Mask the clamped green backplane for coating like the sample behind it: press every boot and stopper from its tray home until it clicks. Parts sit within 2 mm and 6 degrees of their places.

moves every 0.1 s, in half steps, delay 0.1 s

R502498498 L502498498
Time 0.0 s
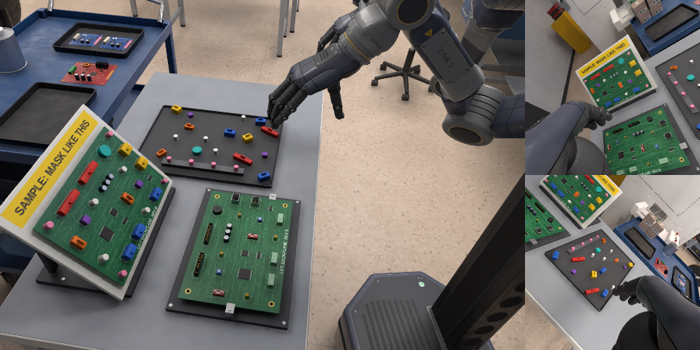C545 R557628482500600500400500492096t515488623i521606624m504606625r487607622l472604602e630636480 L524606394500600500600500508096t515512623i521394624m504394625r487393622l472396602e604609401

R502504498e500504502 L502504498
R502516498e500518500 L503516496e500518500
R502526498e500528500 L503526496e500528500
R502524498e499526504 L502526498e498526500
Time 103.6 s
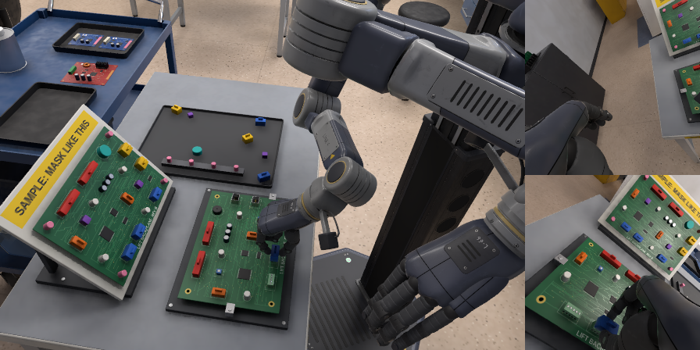C545 R513673367500600500401500514006t515532624i516562625m506544573r490540565l479539558e537638440 L550611307500600500594500533096t515512623i521394624m504394625r487393622l472396602e521553362

hold
hold
R504500503500504500500
R504504503
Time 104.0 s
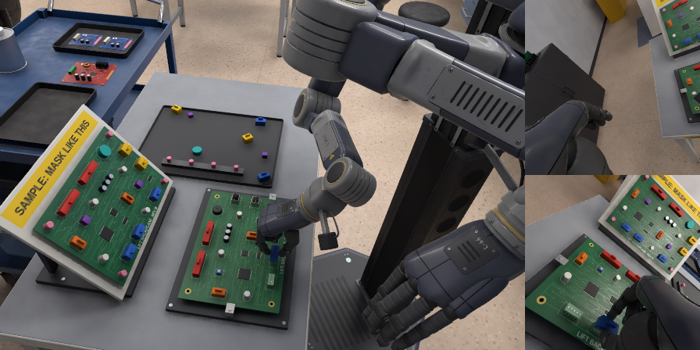C545 R513673367500600500401500515006t515532624i516562625m506544573r490540565l479539558e537638440 L550612307500600500594500533096t515512623i521394624m504394625r487393622l472396602e521553362

R502508502
R502512502
R502512502e495500503
R502510502e493498503
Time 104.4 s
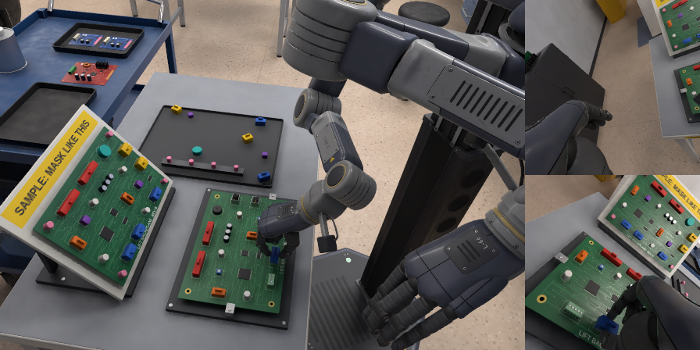C545 R513675367500600500401500516006t515532624i516562625m506544573r490540565l479539558e537638440 L550612307500600500594500533096t515512623i521394624m504394625r487393622l472396602e521553362

R500508502
hold
hold
hold
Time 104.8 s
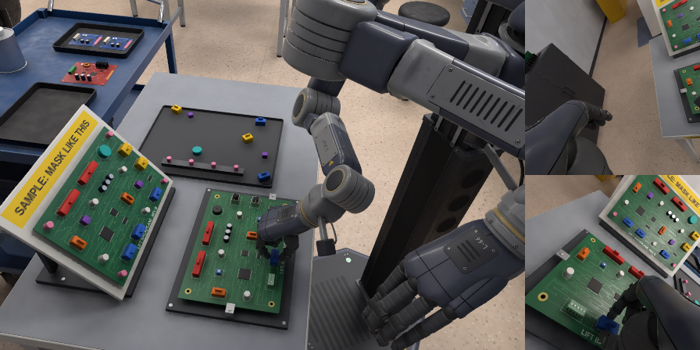C545 R513677367500600500401500516006t515532624i516562625m506544573r490540565l479539558e536637440 L550612307500600500594500533096t515512623i521394624m504394625r487393622l472396602e521553362

hold
hold
R501500504
hold
R501498504
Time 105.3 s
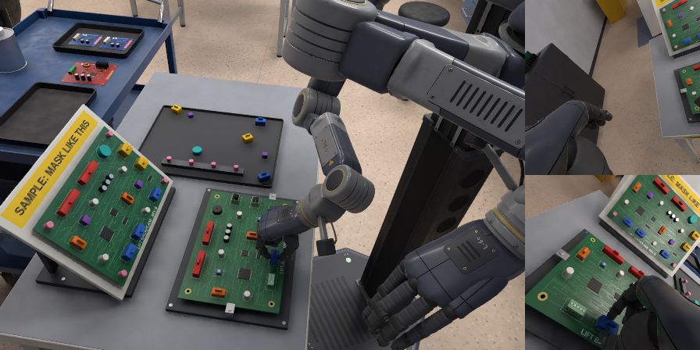C545 R513677367500600500401500516006t515532624i516562625m506544573r490540565l479539558e536638440 L550612307500600500594500533096t515512623i521394624m504394625r487393622l472396602e521553362

hold
hold
R502504502t500501500
R502508502
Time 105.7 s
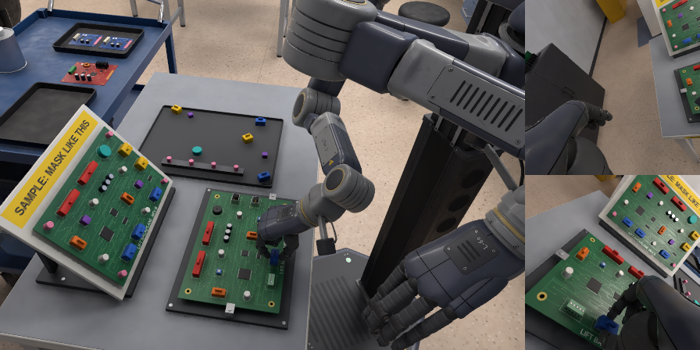C545 R513677367500600500401500516006t515532624i516562625m506544573r490540565l479539558e536638441 L550612307500600500594500533096t515512623i521394624m504394625r487393622l472396602e521553362

Rt500499500i500501500
R502498502t500498500i500503500
R502482502t500496500i500504500
R502466502t500495500i500505500
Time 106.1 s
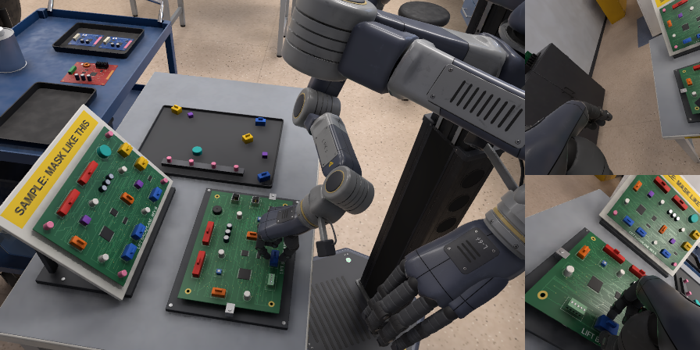C545 R513676367500600500401500516009t515530624i516564625m506544573r490540565l479539558e536638440 L550612307500600500594500533096t515512623i521394624m504394625r487393622l472396602e521553362

R504466503t500489500i499511500m500500501r500500501l500500501
R508476502t500490500
R520488500
R531496500m500500501
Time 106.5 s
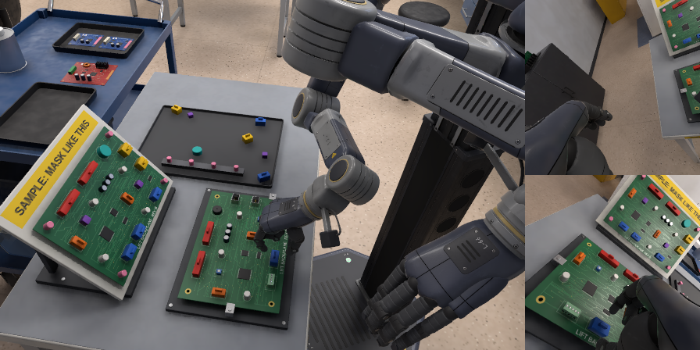C545 R514671367500600500401500516024t515520624i515574625m506544573r490540566l478539559e536637439 L550612307500600500594500533096t515512623i521394624m504394625r487393622l472396602e521553362

R531500500i500501500
R525500499
R516506501
R506514501
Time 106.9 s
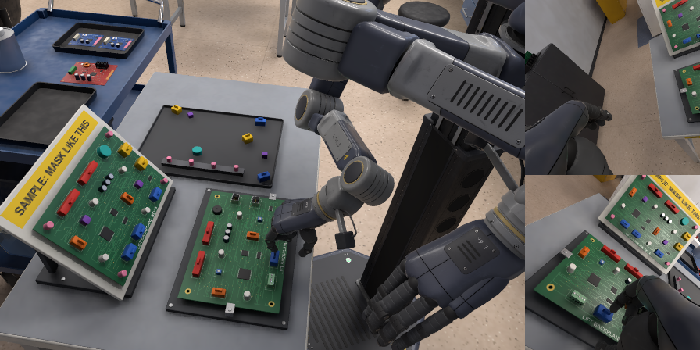C545 R520671366500600500401500516026t515518624i515575625m506544574r490540566l478539559e537637438 L550612307500600500594500533096t515512623i521394624m504394625r487393622l472396602e521553362

R502522502
R504526503
R505526505i500501501
R504520503
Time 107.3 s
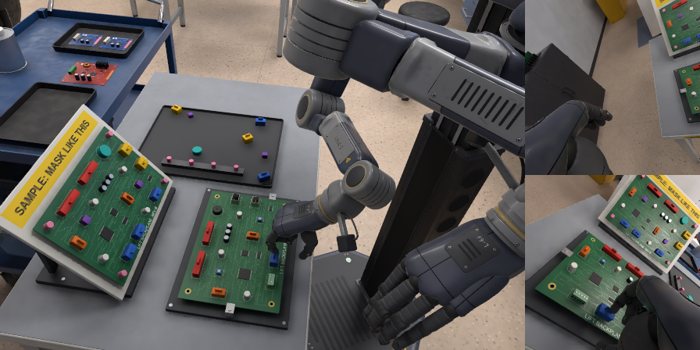C545 R520673366498600499401498516026t515518624i515575624m506544574r490540566l478539559e538637438 L550611307500600500594500533096t515512623i521394624m504394625r487393622l472396602e521553362

R501506504
R501488506501500494500i501502502
R498476518501502496500
R495472536498506498500
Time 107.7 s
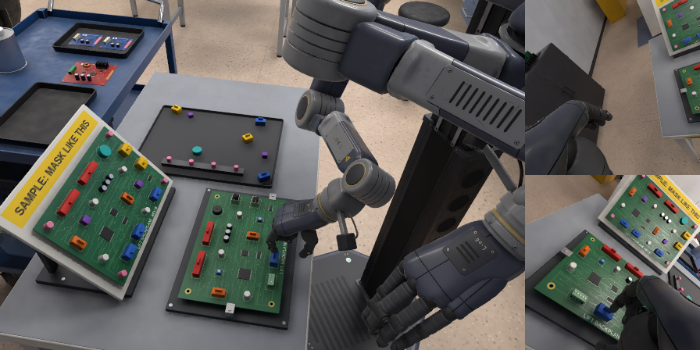C545 R519671367499600500401499517027t515518624i515577626m506544574r490540566l478539559e538638439 L549612307500600500594500533096t515512623i521394624m504394625r487393622l472396602e521553362

R485482572498514500500i500499499
R476494607500524500500
R473502621500530500500
R471506621500530500500
